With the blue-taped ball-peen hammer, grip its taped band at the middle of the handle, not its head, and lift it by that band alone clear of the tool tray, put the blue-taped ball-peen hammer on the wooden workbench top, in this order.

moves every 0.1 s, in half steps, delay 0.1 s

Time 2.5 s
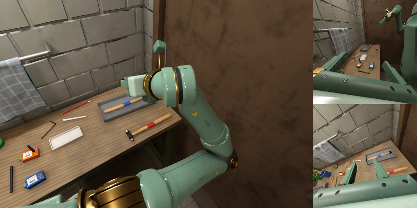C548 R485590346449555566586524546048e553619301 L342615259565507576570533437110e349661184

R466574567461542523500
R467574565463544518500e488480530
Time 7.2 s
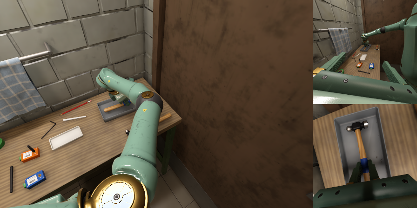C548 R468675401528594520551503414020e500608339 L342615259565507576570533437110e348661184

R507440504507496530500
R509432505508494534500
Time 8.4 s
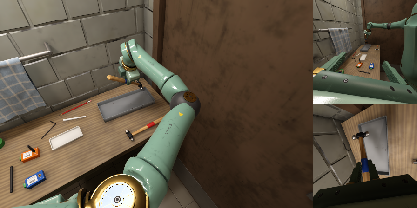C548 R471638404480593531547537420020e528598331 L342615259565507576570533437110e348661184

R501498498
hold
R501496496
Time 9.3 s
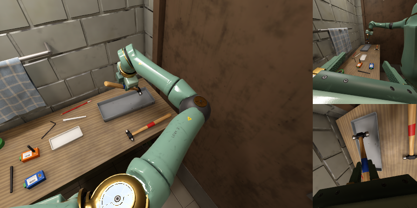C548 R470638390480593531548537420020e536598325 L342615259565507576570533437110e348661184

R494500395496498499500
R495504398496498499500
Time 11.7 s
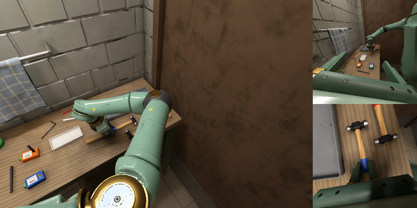C548 R456678358531593520554500416021e508605338 L342615259565507576570533437110e348661184

hold
hold
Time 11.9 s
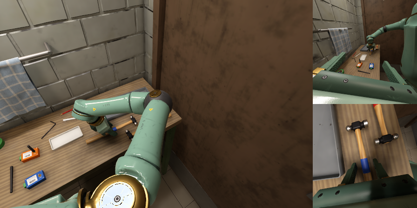C548 R456678358531593520554500416048e508605338 L342615259565507576570533437110e348661184

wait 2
R497486497
R494468494501500498500
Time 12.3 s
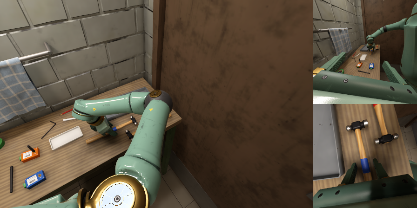C548 R456678358531593520554500416048e508605338 L342615259565507576570533437110e348661184

R486438491
R483414488
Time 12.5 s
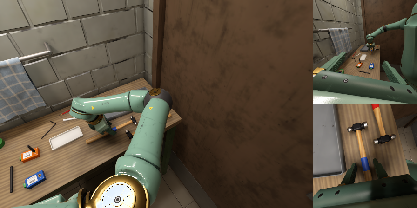C548 R455674357532593520554500416048e508603338 L342615259565507576570533437110e348661184

R485404489
R490414491
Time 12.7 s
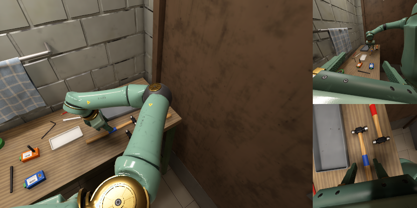C548 R453664356531593520554500416048e507598338 L342615259565507576570533437110e348661184

R493434496
R496458499
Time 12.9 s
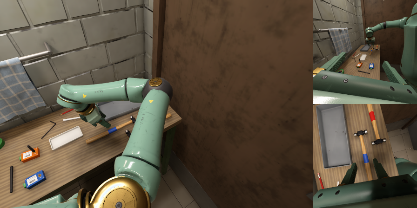C548 R452655356531593520554500416048e507593338 L342615259565507576570533437110e348661184

R500480500
hold
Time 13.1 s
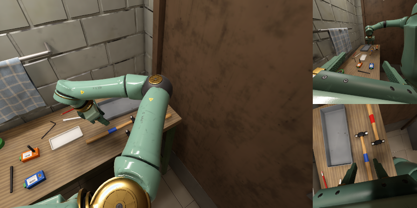C548 R452652356532593520554500416048e506590338 L342615259565507576570533437110e348661184

hold
hold
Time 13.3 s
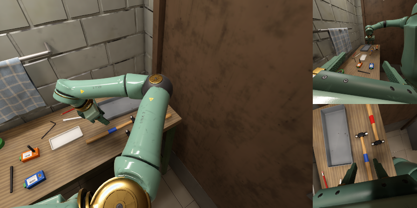C548 R452651356532593520554500416048e506589338 L342615259565507576570533437110e348661184

hold
R501498498
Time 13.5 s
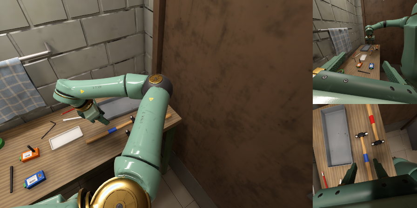C548 R452652356532593520554500416048e506589338 L342615259565507576570533437110e348661184

hold
hold
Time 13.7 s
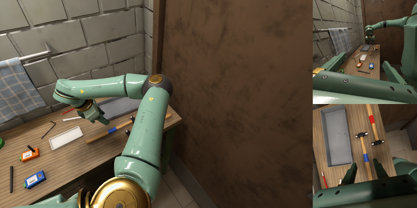C548 R452651355532593520554500416048e506589338 L342615259565507576570533437110e348661184

R500500500
hold
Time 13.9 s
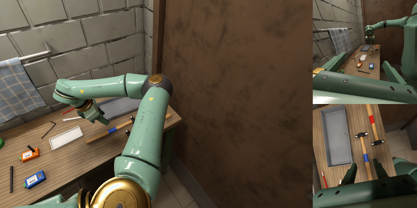C548 R452651355532593520554500416048e506589338 L342615259565507576570533437110e348661184

done
